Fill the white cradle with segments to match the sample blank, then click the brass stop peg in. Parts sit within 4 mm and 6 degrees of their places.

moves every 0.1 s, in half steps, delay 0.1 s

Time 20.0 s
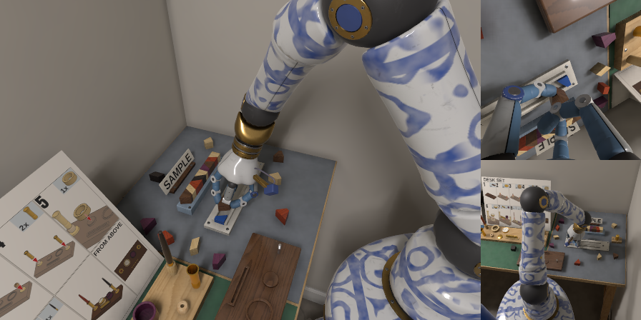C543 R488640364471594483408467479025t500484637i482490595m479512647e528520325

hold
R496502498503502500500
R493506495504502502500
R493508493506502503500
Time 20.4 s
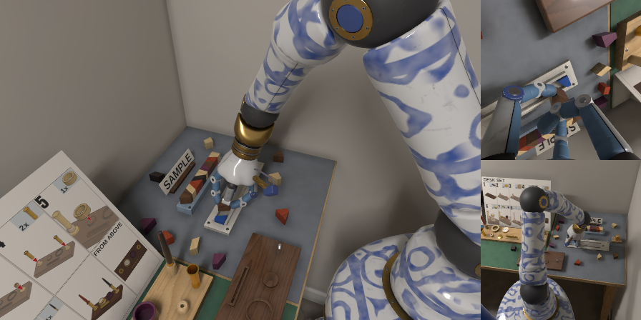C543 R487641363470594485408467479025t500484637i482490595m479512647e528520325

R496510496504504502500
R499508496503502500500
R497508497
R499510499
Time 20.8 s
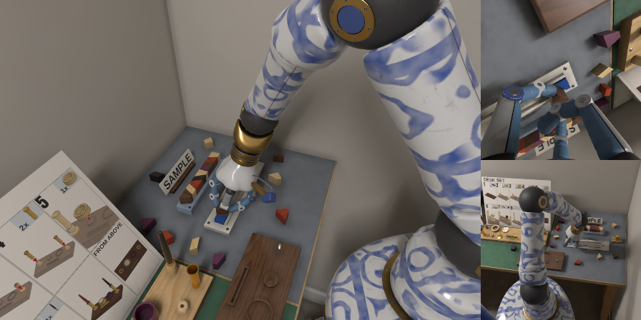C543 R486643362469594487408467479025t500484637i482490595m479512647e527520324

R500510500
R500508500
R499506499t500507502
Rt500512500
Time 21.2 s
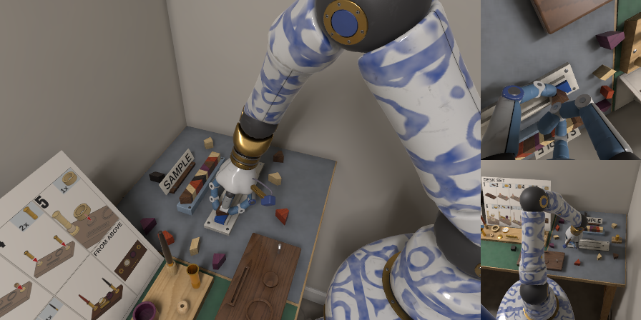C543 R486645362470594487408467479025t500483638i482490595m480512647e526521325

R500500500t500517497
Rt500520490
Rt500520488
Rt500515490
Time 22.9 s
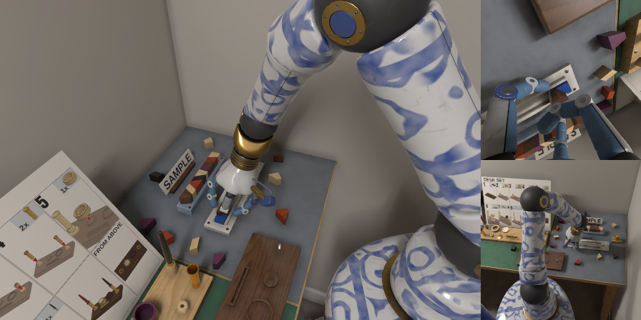C543 R486645362469594487408467479038t500473641i482490595m471517647e526521325

hold
Rt500500501
R500496500t500474507i510506525m502498500
R499474499t500463506i545526551
R495450491501498499500t500471503m502499500
R480436472508494485500t500483500
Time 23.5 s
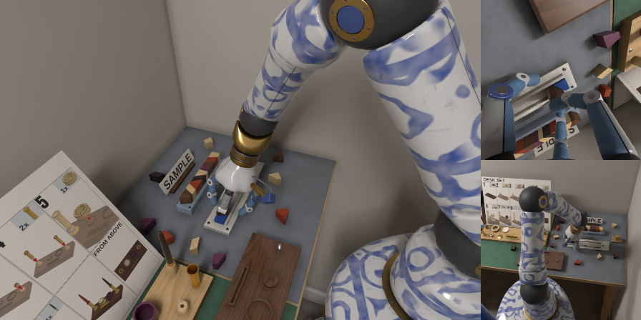C543 R486640361470595488408468479053t500442647i511507640m472516647e529518323

R461434452516488467500t500494499m501500500
R443458430520486457500t500496500
R438488421520488460500t500492501i495497499m507496498e448536399
R450516437514492474500t500516501i476486489m525486488
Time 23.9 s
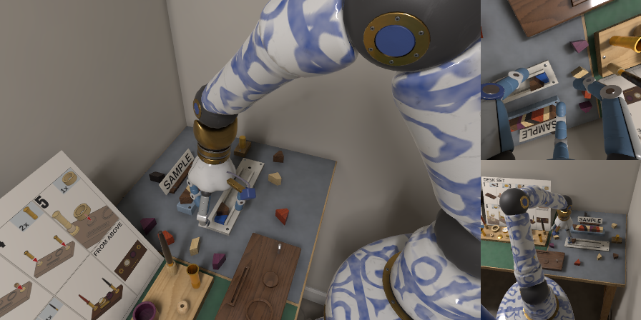C543 R478631351492600496405491469068t500436647i526516646m473516647e528517309

R468528459t500508499i501500500m499501500
R485522481t500512498
Rt500508498i514508505
Rt500512500
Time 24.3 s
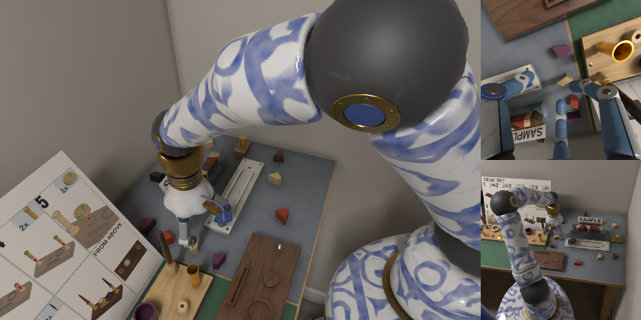C543 R473635344500600500406500467056t500448647i524514646m475515646e520524299

Rt500512500
Rt500506500i504502500m497502500
Rt500525500
Rt500526499i502501500
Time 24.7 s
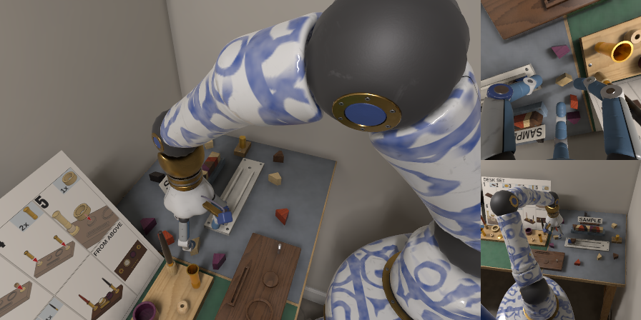C543 R473635344500600500406500467052t500463647i529516646m472517646e520523299

Rt500536488
Rt500540473
Rt500535471
Rt500527473
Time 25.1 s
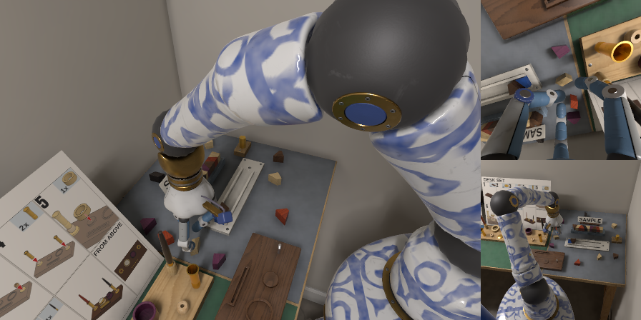C543 R473635344500600500406500467037t500512624i529517646m471517646e520523299

Rt500516481
Rt500509488
Rt500503492
hold
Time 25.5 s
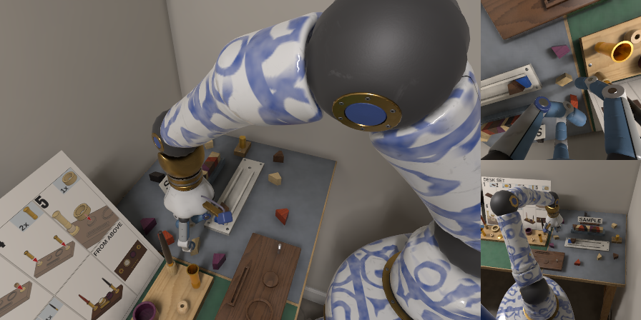C543 R473635344500600500406500467048t500528606i529517646m471517646e520523299

Rt500500497
Rt500500498
R500504500
R503524500
R506548500500498500500
R506556500t500500501
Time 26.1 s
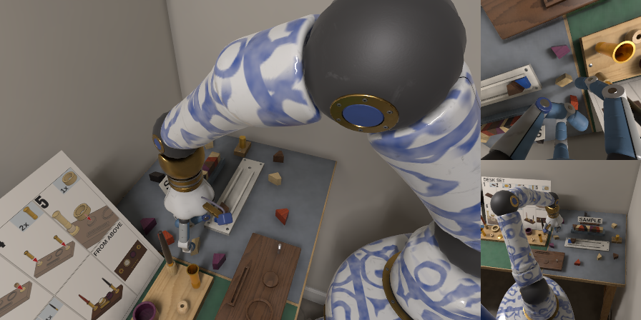C543 R473639344500600500406500467048t500528601i529517646m471517646e518525300

R501546499
R500528500t500500501
R500510500
hold
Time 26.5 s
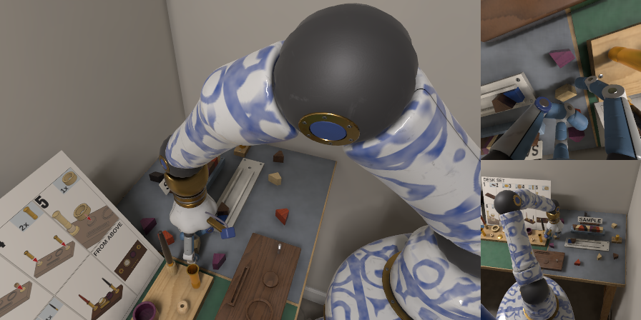C543 R473647344500600500406500466048t500528602i529517646m471517646e515528301

hold
Ri493496500m507495500
Ri489494500m511493500
hold
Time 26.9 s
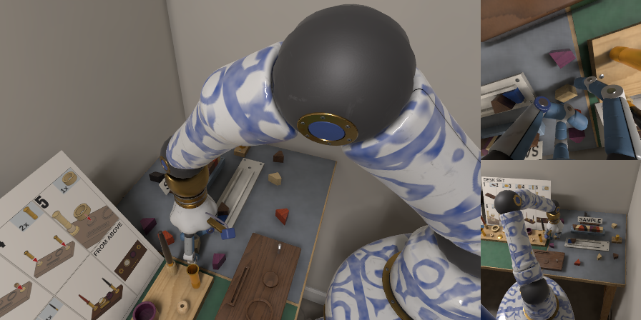C543 R473647344500600500406500466040t500528602i524514646m476514646e515528301

hold
Rm502499500
Ri498499500m502499500
Ri497498500
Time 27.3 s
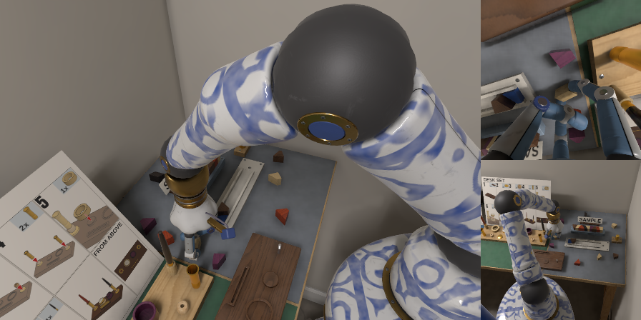C543 R473647344500600500406500466032t500528602i519511647m481511647e515528301

Ri496498500m503499500
Ri496497500m504499500
Ri495498500
Ri495499499m505500499
hold
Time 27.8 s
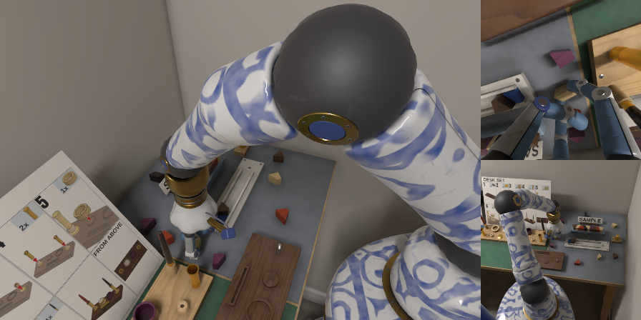C543 R473647344500600500406500466031t500528602i518509648m481510648e515528301

R500496500
R501476501
R504450507500496500500
R514422527500474500500e541462509
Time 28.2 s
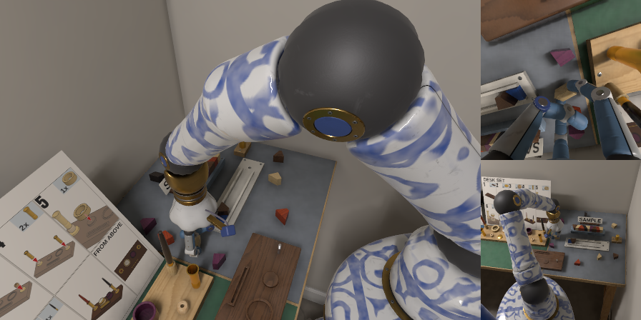C543 R474642344500600500406500465031t500528602i518509648m482510648e518525301

R529412552500446500500e551456529
R546434583500426500500e544464554
R557470606501416499500e530480571
R558514607501420499500e505500577
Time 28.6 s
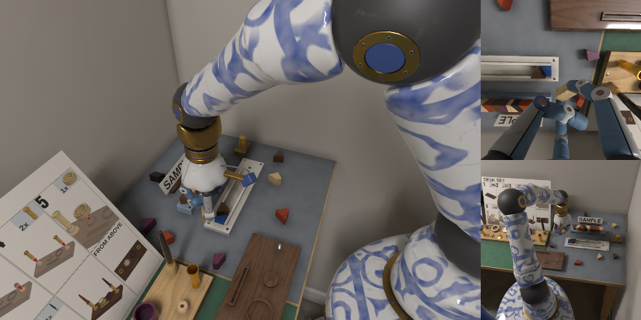C543 R482629360499600500433499426031t500528602i518509648m482510648e527518311

R550544593501432499500e489516573
R533558559501458499500e479524554
R514554527e477524532
R504532504e485514511
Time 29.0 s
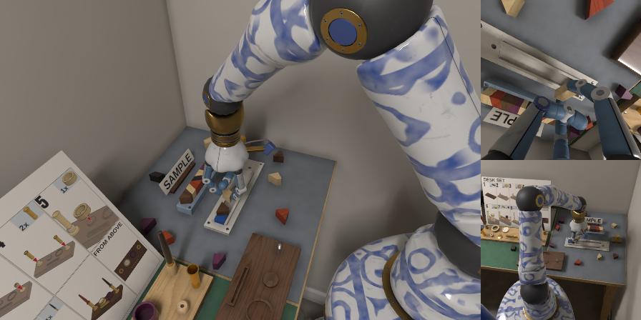C543 R489639373500600499460500408031t500528602i518509648m482510648e523522323

R500512500500500500500e494506503
R500500500
hold
hold
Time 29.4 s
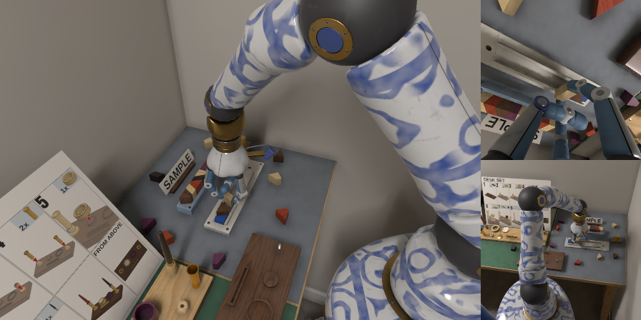C543 R490640373500600499460499408031t500528602i518509648m482510648e523523323

hold
R500500497
R497504494500502500500
R496506493
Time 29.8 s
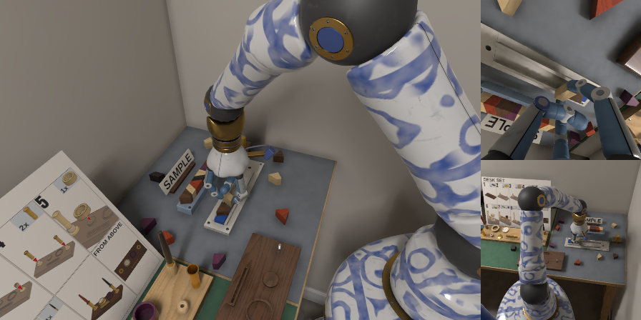C543 R489641373500600499460500409031t500528602i518509648m482510648e523523323

R496508493501502501500
R497508494
R500508497
R501510499
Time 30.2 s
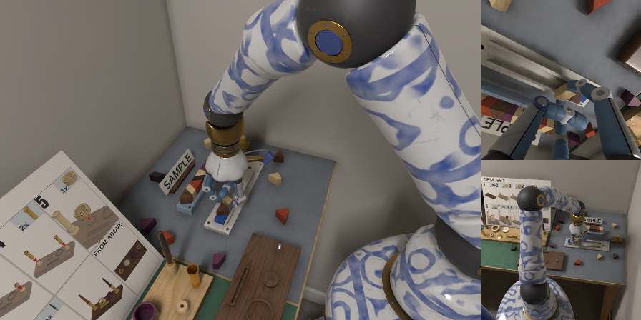C543 R489642372499600500459500409031t500528602i518509648m482510648e522523322

R500510500
R499508499
R497504497
R499502496
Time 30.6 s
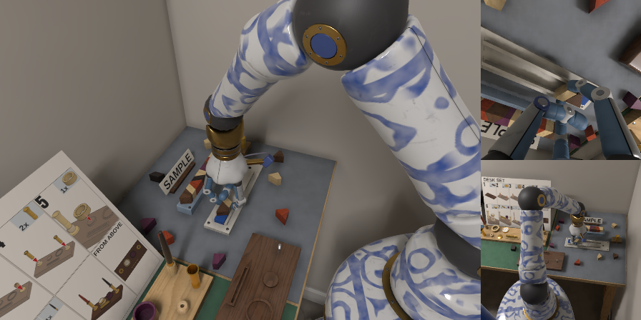C543 R489644371499600500459500409031t500528602i518509648m482510648e521524323

R499500496
R499500496
hold
hold
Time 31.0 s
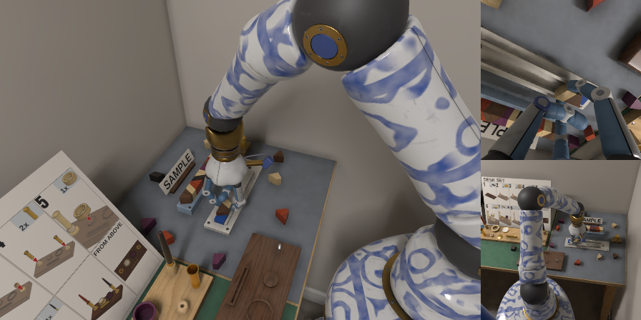C543 R488644371499600500459500409031t500528602i518509648m482510648e521524323

hold
Ri516509500m485509500
Ri514508498m485509499
Ri514508498m484509498
Ri506504499m494503499
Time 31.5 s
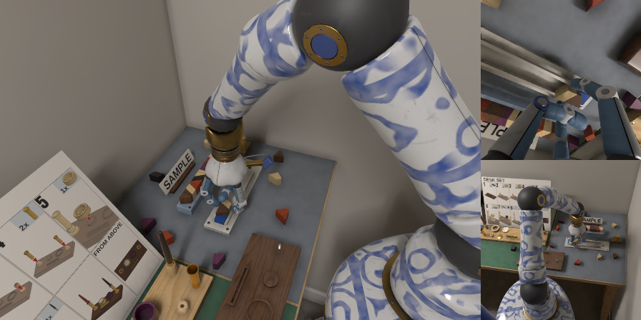C543 R488644371499600500459500409044t500528602i527515647m473516647e521524323

Ri501501500m501499500
Ri498499501m504498501
hold
Ri498499500m502499500
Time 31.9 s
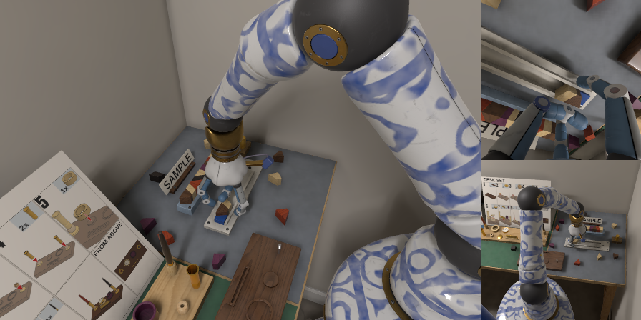C543 R488644371499600500459500409051t500528602i532518646m469518647e521524323

hold
hold
hold
R504474499
R509452498499508499500
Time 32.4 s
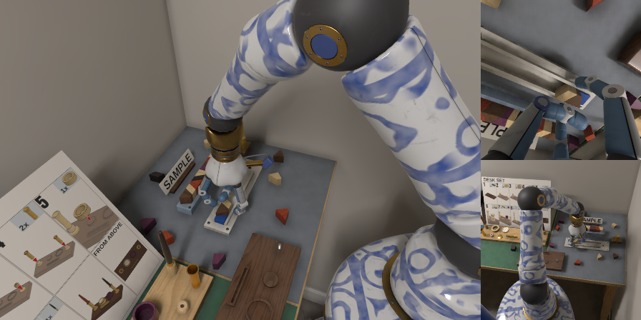C543 R488644371499600500459500409049t500528602i530517647m470517647e521524323

R521444494499540499500
R533454491500574500500e524476464
R540466488500592500500e519480461
R543478488500600500500e516486464
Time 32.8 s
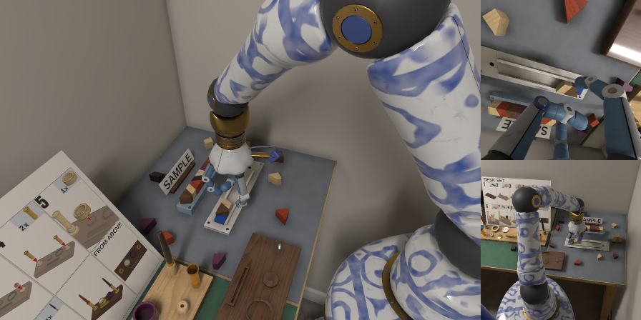C543 R494633369499600500430500429049t500528602i530517647m470517647e528518315

R543488488499602499500e511490468
R544492486499602499500e508494468
R546494485499602499500e505494471
R547498486500602500500e503498470
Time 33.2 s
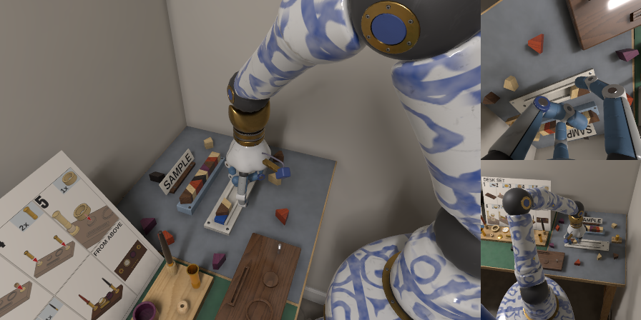C543 R503631366500600500400500494049t500528602i530517647m470517647e530516309

R546502488500602500500e500500470
R547504486499600499500e497504470
R552506485499596499500e496504472
R556508484500588500500e497504476
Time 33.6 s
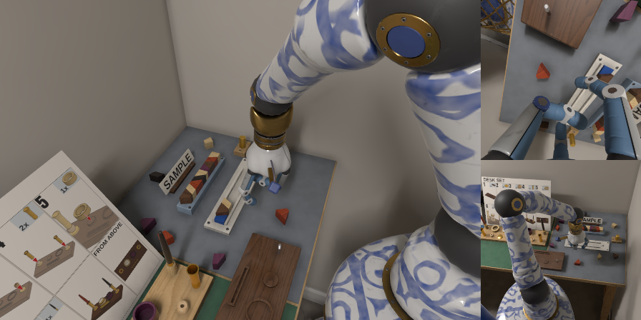C543 R511631364500600500416499555049t500528602i530517647m470517647e531516304

R549518485500556500500e499502490
R539526489e498502507
R523520495
R509508498
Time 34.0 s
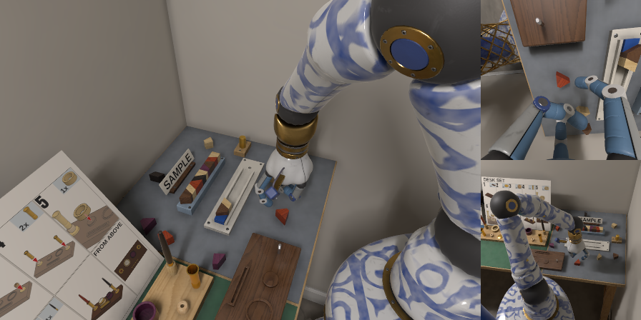C543 R522635361500600500446499584049t500528602i530517647m470517647e530516303

hold
hold
R500526503
R501552504
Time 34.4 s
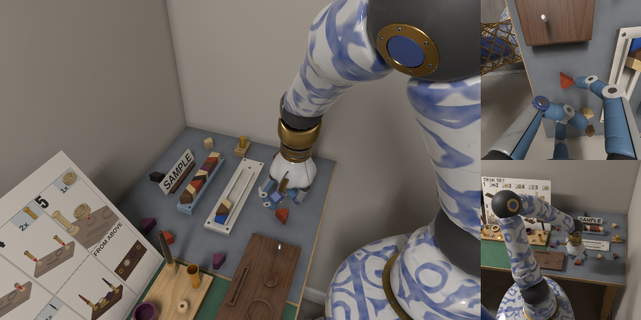C543 R522636361500600501446499584049t500528602i530517647m470517647e529517304

R500556506
R500544503
R500524500
hold
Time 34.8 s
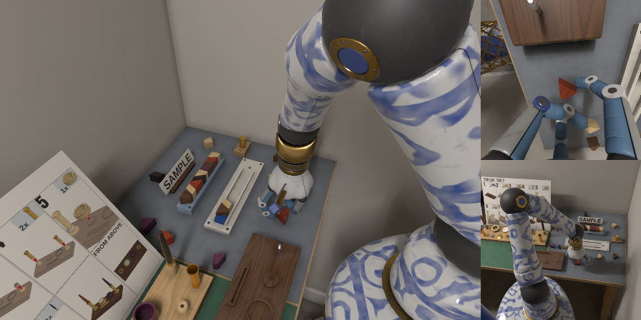C543 R522647361500600500446500584049t500528602i530517647m470517647e523521310

hold
hold
R501498501
R500496500
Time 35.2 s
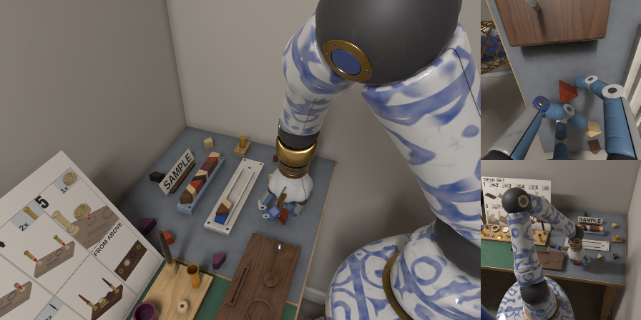C543 R522647361500600500446500584049t500528602i530517647m470517647e523520310

R500496500
hold
hold
hold
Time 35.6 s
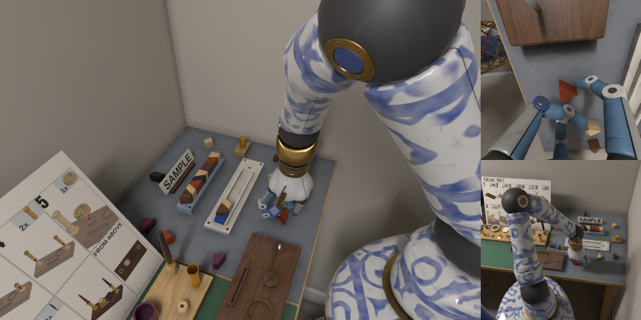C543 R522646361500600500446500584049t500528602i530517647m470517647e524520310

Ri492496500m508495500
Ri488494500m511493500
Rm510494500
hold
hold
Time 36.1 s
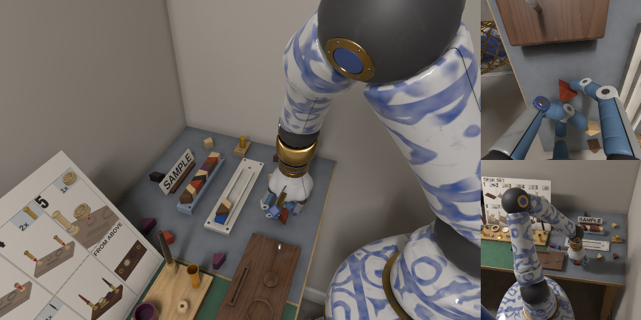C543 R522646361500600500446500584035t500528602i521512647m479512647e524520310

hold
Ri498499500m503499499
Ri497498500m504499499
Ri497498499m505498498
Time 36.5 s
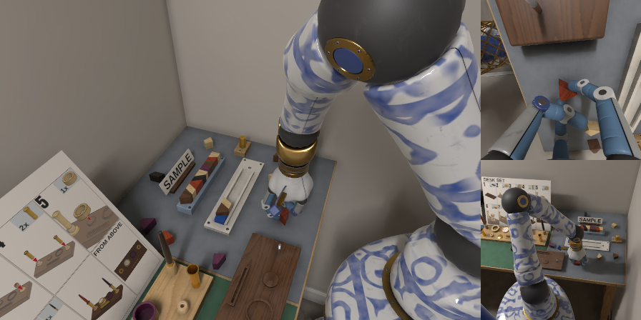C543 R522646361500600500446500584032t500528602i519511647m481511647e524520310

Ri496498499
Ri496499498m505499498
Ri495500497
R500494500
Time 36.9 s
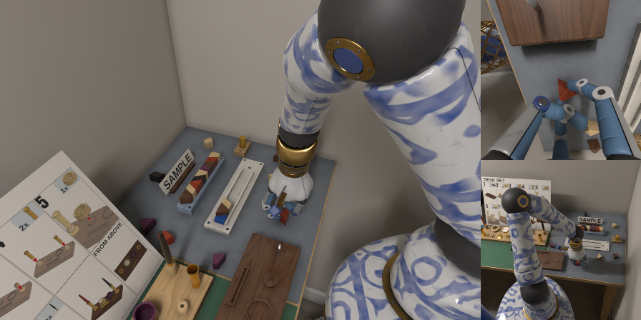C543 R522646361500600500446500584031t500528602i519509647m482510646e524520310

R500474500
R496450501499494501500e527482473
R486436508499462501500
R473434514500428500500
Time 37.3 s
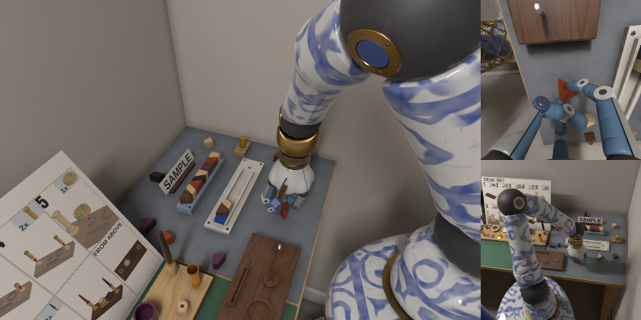C543 R521638362499600500437500578031t500528602i518510646m482510646e529516306

R464446520500406497500
R458462522500400497500
R452478525501396499500e505498523
R449486525500396500500e495504527
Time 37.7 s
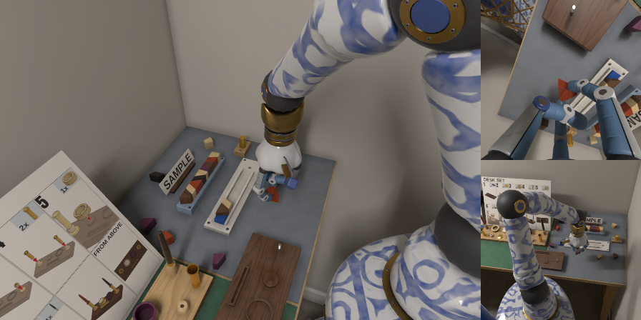C543 R513629366500600500402500518031t500528602i518510646m482510646e535513309

R448494526500396500500e487508531
R446498528500396500500e484510533
R446504528501396501500e483512535
R447512525501396501500e482516536
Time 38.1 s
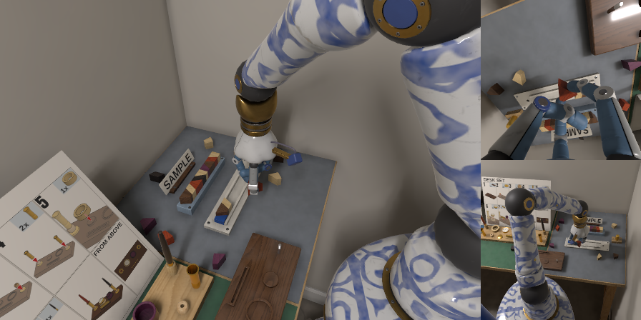C543 R502629372501600500416501446031t500528602i518510646m482510646e531515316

R447524525501400501500e473524539
R451538523500410500500
R465548518499444501500
R481550509
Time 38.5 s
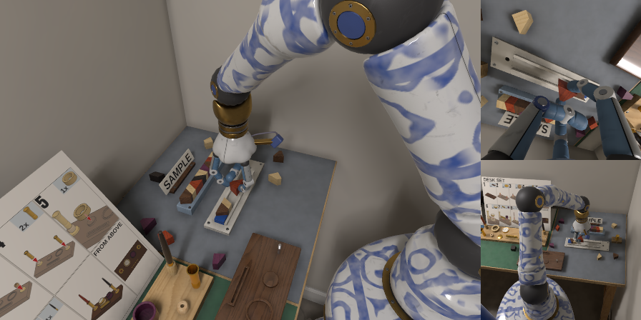C543 R492636377501600499461500408031t500528602i518510646m482510646e525521324

R494532503
R499512499501500501500
hold
hold
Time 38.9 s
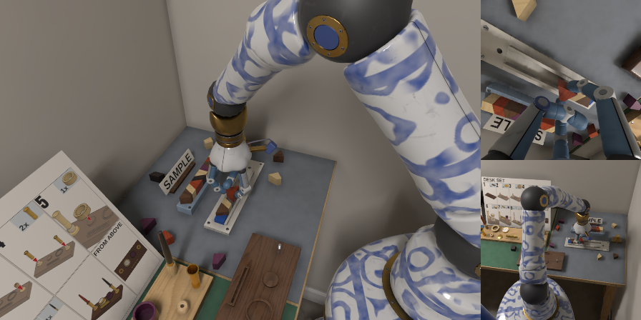C543 R491640377500600500463500407031t500528602i518510646m482510646e523523325

hold
R499502499500502500500
R496506496500504500500
R496508493
R497510494
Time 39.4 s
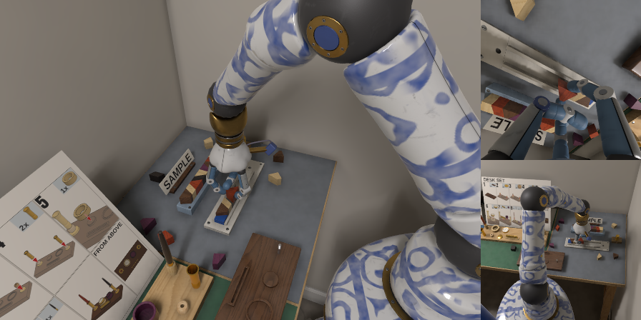C543 R491641376500600500461500408031t500528602i518510646m482510646e523523325

R499510496
R499508499
R500508500
R500508500
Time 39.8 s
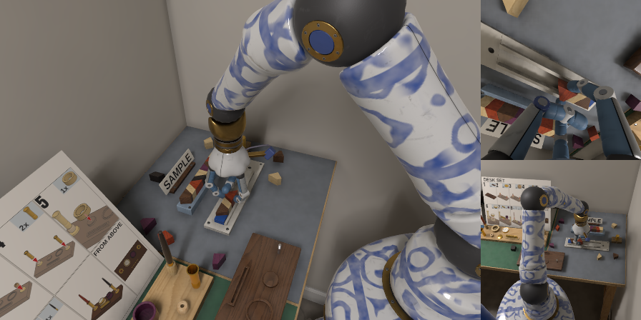C543 R490643376500600500461500408031t500528602i518510646m482510646e521524325

R500508500
R500504497
hold
R500500497
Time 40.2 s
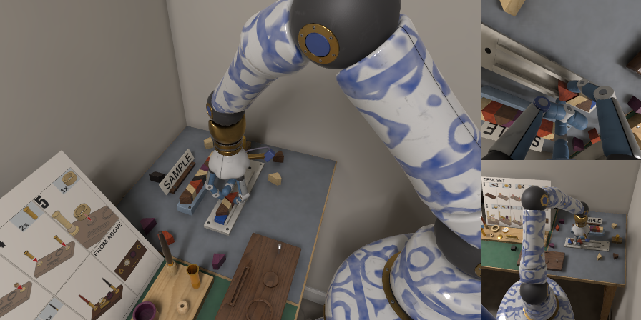C543 R490644375500600500461500408031t500528602i518510646m482510646e521525326

R499500499
hold
hold
hold
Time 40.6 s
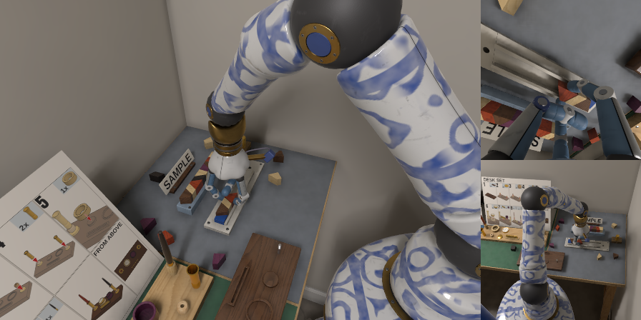C543 R490644375500600500461500408031t500528602i518510646m482510646e521525325

Ri513508500m487508500
Ri515508498m485508498
Ri514508498m486508498
Ri508504500m492505500
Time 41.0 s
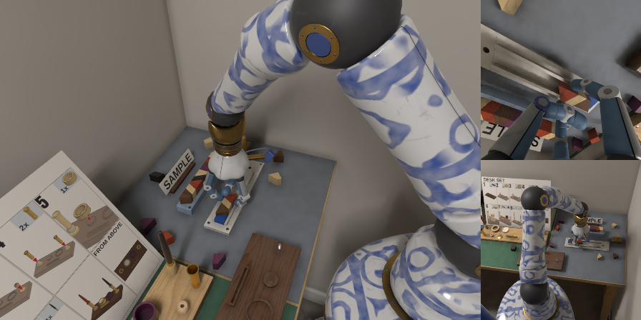C543 R490644375500600500461500408046t500528602i529516645m472516645e521525325

Ri500501502m499501502
Ri497499502m502499502
Rm503498501
hold
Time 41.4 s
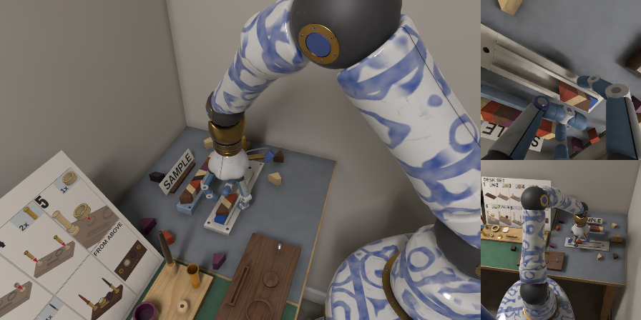C543 R490644375500600500461500408051t500528602i531518646m469518647e521525325

hold
Rm501500500
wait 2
R499478501
R491456502500504500500
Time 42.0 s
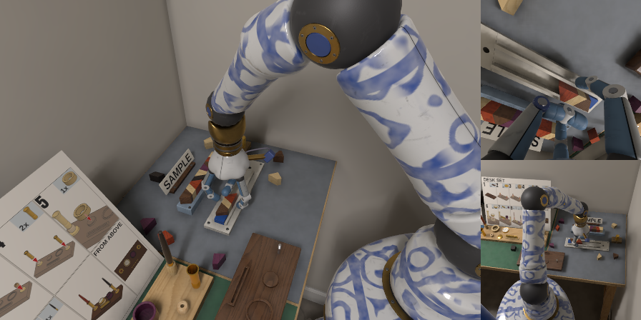C543 R490644375500600500461500408049t500528602i530517646m470517647e522524325

R470440511500528500500
R444438525500554500500e478512479
R424456532500578500500e454536485
R414478536500590500500e442556496
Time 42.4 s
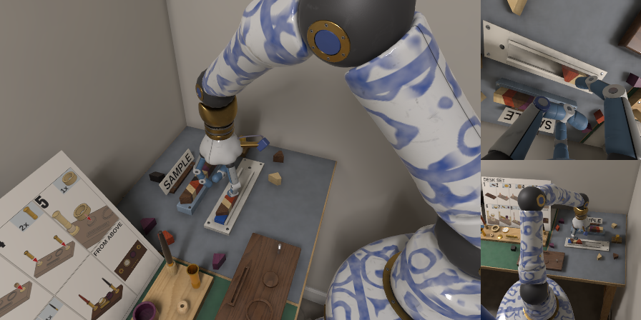C543 R482632379500600500439500421049t500528602i530517646m471517647e518526322

R412494537500596500500e439568507
R411498539500596500500e441576516
R409500537501596501500e447580525
R409504537500594503500e455584536
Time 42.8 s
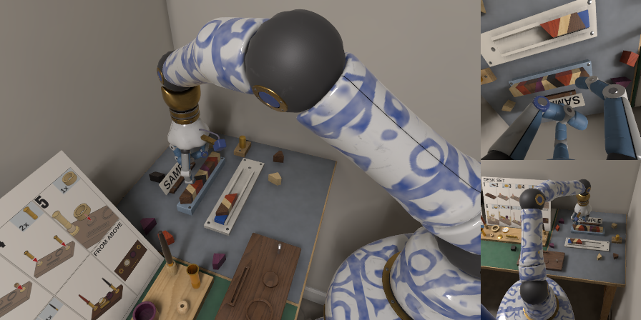C543 R466630385501600500405501469049t500528602i530517646m471517647e509537323

R409508540500584503500e463592551
R412514540500568503500
R434526528500540503500
R461532517
